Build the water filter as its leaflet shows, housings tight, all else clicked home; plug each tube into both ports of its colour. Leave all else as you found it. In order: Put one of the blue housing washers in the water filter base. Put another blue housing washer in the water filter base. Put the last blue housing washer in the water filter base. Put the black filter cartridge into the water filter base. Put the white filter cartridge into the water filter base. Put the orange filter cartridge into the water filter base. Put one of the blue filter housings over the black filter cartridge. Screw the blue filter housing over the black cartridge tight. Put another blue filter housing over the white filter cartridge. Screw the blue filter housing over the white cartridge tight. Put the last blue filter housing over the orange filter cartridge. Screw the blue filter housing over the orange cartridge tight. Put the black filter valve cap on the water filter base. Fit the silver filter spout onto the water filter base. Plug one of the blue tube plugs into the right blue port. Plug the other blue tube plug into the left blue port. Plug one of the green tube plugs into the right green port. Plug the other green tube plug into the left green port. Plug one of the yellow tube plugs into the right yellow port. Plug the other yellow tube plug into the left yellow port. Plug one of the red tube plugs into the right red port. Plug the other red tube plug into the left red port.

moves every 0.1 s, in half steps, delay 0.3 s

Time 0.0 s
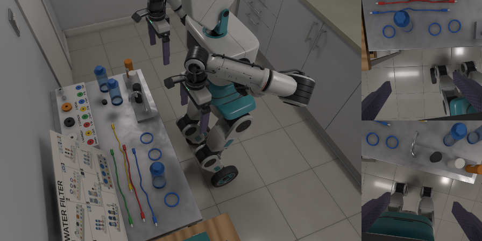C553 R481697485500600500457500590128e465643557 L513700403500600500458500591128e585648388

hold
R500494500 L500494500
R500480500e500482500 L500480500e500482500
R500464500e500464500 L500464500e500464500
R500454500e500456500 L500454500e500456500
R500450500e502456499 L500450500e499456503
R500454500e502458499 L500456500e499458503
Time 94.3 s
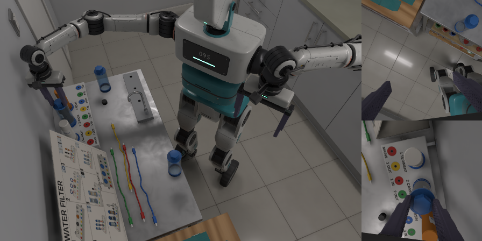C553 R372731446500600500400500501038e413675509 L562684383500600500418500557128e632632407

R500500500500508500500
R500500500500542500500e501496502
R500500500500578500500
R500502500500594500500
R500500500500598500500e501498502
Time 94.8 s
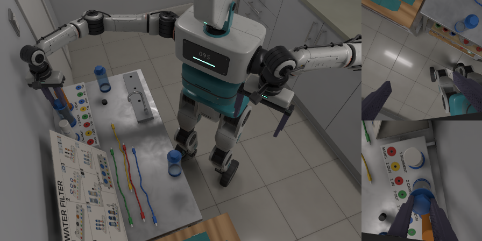C553 R372731446500600500400500503032e413675509 L562684383500600500418500557128e632632407

R500502500500598500500
R500502500500598500500
R500502500500598500500e501498502
R500502500500598500500
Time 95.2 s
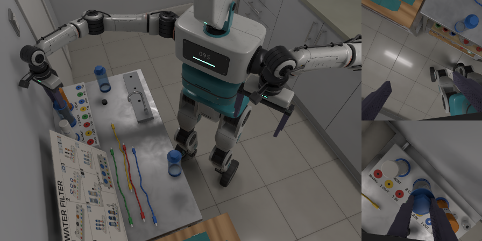C553 R372731446500600500423500564032e413674509 L562684383500600500418500557128e632632407

R500502500500598500500
R500502500500598500500
R500502500500598500500e501494502
R500500500500600500500
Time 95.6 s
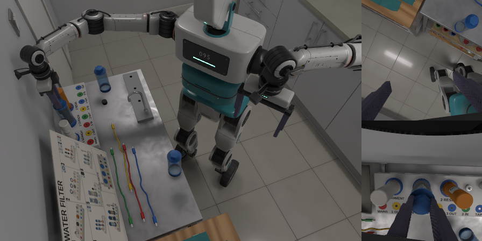C553 R372731446500600500486500599032e413674509 L562684383500600500418500557128e632632407

R500500500500600500500
R500500500500594500500
R500500500500576500500
R500500500500558500500
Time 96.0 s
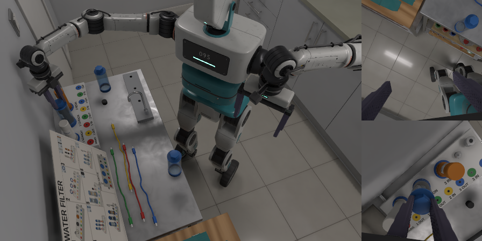C553 R372731446500600500558500582032e413673509 L562684383500600500418500557128e632632407

R500500500500552500500e502494503
R500500500500554500500
R499500503500540500500
R499500503500522500500
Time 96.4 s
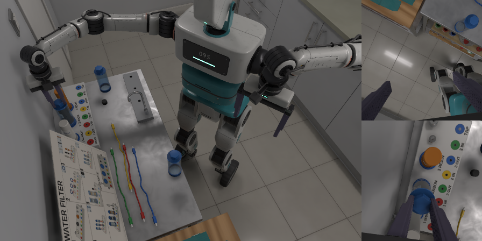C553 R372731446500600500592500539032e413674508 L562684383500600500418500557128e632632407

hold
hold
R499500503500512500512
hold
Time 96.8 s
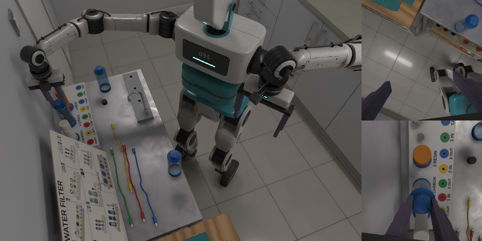C553 R372731446500600500598500520034e413673509 L562684383500600500418500557128e632632407

hold
hold
hold
hold
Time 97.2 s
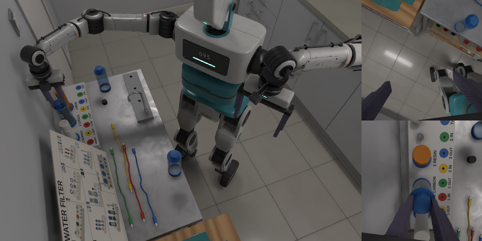C553 R372731446500600500598500519036e413673509 L562684383500600500418500557128e632632407

hold
hold
R500468500500494500506
R505440497500486500500
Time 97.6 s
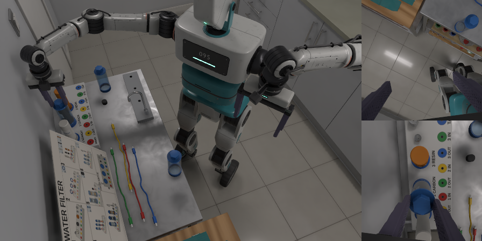C553 R372732446500600500599500515046e413673509 L562684383500600500418500557128e632632407

R529450485500470500500
R552478474500454500500
R565496469502446499500
R570502466502446499500e501496495
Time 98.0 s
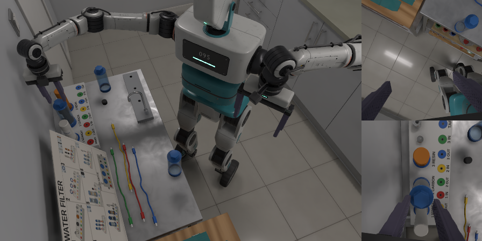C553 R373723446500600499597500522046e413671508 L562684383500600500418500557128e632632407

R574504464500446500500e501494495
R576504464500444500500
R576506464499444498500
R574506464499446498500
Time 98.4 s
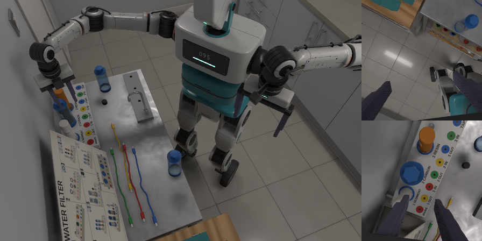C553 R388722438500600500581500559052e414670508 L562684383500600500418500557128e632632407

R574506464501446497500
R575506463502446499500
R575504463500446500500e507496468
R575504465499444498500e509492467
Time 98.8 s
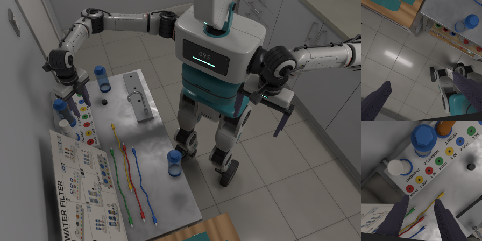C553 R405724431499600500549500587052e414670505 L562684383500600500418500557128e631632407

R575504465499444498500
R574504464499446498500
R574506464500446500500
R574506464500446500500
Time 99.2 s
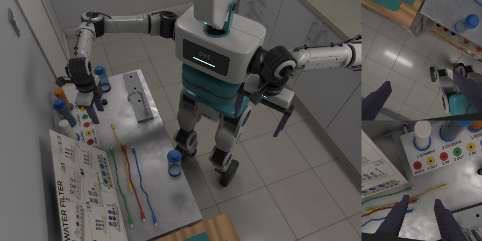C553 R421725423500600500508500600052e415669497 L562684383500600500418500557128e631632407

R575506463500446500500
R575506463500446500500e523494449
R574506464499446498500
R574504464499446498500
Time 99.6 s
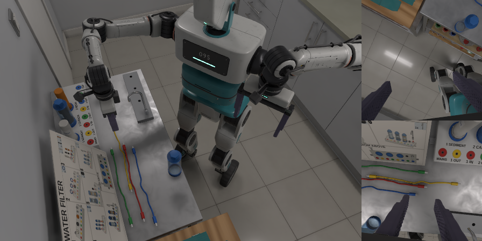C553 R438726415500600500467500594052e418670488 L562684383500600500418500557128e631632407

R574504464500446500500
R574506464500446500500
R574506464500444500500
R575504465499444498500
